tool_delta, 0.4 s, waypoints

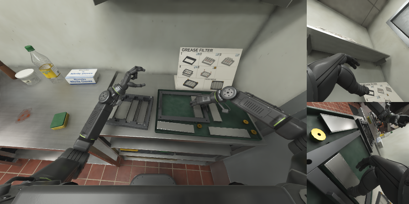R 284 529 404, 3 94 34, -100 0 8, 56, tips 13 5 105, 20 74 105, 5 74 105, -8 34 55, -18 33 50. L -52 317 418, 94 14 31, 0 91 -42, 60, tips 12 -3 105, 20 -76 105, 5 -75 106, -8 -34 55, -18 -33 50. Base. Head 0 50. Camera 572, 0 77 64, 100 0 0

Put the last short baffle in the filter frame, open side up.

R503498507500500500501t500500500i500500500m500500500l501500499 L499500499t500500500i500500500m500500500r500500500l501500499 B500500500
